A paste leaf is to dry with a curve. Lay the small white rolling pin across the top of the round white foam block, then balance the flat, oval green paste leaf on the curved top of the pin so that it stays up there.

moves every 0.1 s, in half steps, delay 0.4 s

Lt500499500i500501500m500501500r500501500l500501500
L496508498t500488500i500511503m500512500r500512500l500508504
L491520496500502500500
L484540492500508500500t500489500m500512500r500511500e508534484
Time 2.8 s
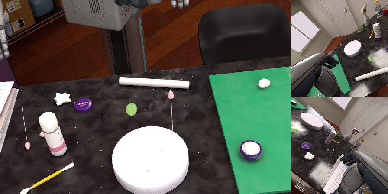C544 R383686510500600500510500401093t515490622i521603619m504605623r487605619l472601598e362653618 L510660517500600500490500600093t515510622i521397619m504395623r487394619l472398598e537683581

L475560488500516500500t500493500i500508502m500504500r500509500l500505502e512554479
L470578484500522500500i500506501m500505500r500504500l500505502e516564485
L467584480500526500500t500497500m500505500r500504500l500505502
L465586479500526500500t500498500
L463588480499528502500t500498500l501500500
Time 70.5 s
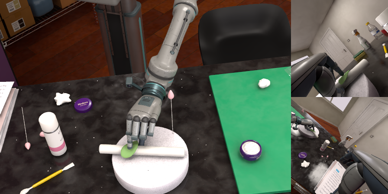C544 R383656510500600500510500401093t515490622i521603619m504605623r487605619l472601598e363623618 L477716428479578441526563573013t502482621i521444621m507464587r491469579l482468571e521677554

L501498503t500499500
hold
L500498500
L498498499
L500498500
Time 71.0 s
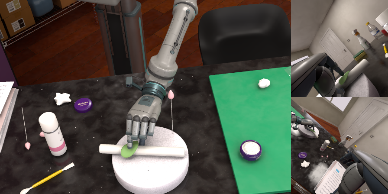C544 R383656510500600500510500401093t515490622i521603619m504605623r487605619l472601598e363623618 L477715428479578441526563573013t502483621i521444621m507464587r491469579l482468571e521676554

L500498500
L502496501
L499496502
hold
hold
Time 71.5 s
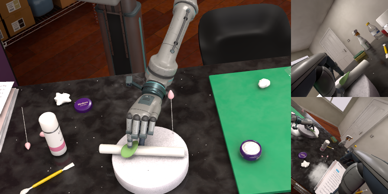C544 R383656510500600500510500401093t515490622i521603619m504605623r487605619l472601598e363623618 L477715428479578441526563573013t502483621i521444621m507464587r491469579l482468571e521676554

hold
L501498503
L501496507
L502490514
L502486519500498500500
L497480521504488500500e519494516
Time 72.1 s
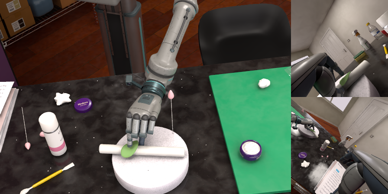C544 R383656510500600500510500401093t515490622i521603619m504605623r487605619l472601598e363623618 L477714429479578441526563573013t502483621i521444621m507464587r491469579l482468571e521675554

L493476521510478498500
L491470520512472497500
L490472517512470497500
L488472516512468497500
L491474515512468497500
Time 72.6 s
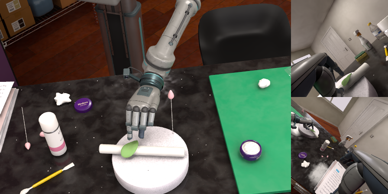C544 R383656510500600500510500401093t515490622i521603619m504605623r487605619l472601598e363623618 L477710433484580442520560577013t502483621i521444621m507464587r491469579l482468571e525673558

L493476515510474498500e486482496
L494480513507480499500
L497490507505490498500
hold
hold
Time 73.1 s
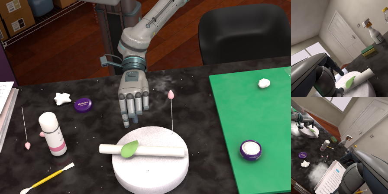C544 R383656510500600500510500401093t515490622i521603619m504605623r487605619l472601598e363623618 L475702438501586448498552586013t502482621i521444621m507464587r491469579l482468571e522667557

hold
L497492512t513522501i497466501
L495484524i496460500
L495478535t512519500i496462497
L492474540i497481496
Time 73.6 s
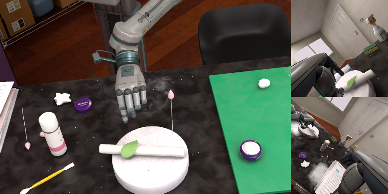C544 R383656510500600500510500401093t515490622i521603619m504605623r487605619l472601598e363623618 L475701439503587451495550587013t502482621i521444621m507464587r491469579l482468571e521666556

L491472542i498493498
L491472542
L491474542
L492474540
L493478534
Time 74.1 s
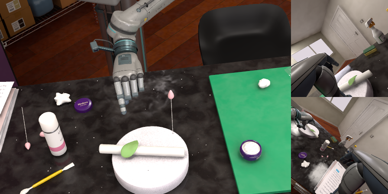C544 R383656510500600500510500401093t515490622i521603619m504605623r487605619l472601598e363623618 L473696447503587450495550587057t515505622i516402620m507464587r491469579l482468571e525665560

L494484526
L497492512
L499498502
hold
L500500500
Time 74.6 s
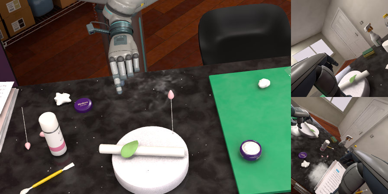C544 R383656510500600500510500401093t515490622i521603619m504605623r487605619l472601598e363623618 L471689458503587450495550587057t515505622i515401620m507464587r491469579l482468571e531664565

hold
hold
hold
hold
hold
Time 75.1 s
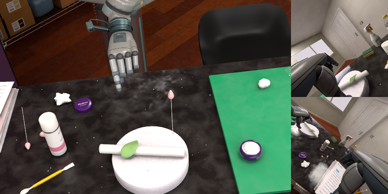C544 R383656510500600500510500401093t515490622i521603619m504605623r487605619l472601598e363623618 L471689458503587451495550587057t515505622i515401620m507464587r491469579l482468571e531664565

hold
hold
hold
hold
hold
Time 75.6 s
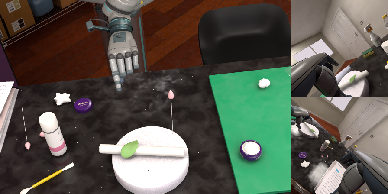C544 R383656510500600500510500401093t515490622i521603619m504605623r487605619l472601598e363623618 L471689458503587451495550587057t515505622i515401620m507464587r491469579l482468571e531664565

done
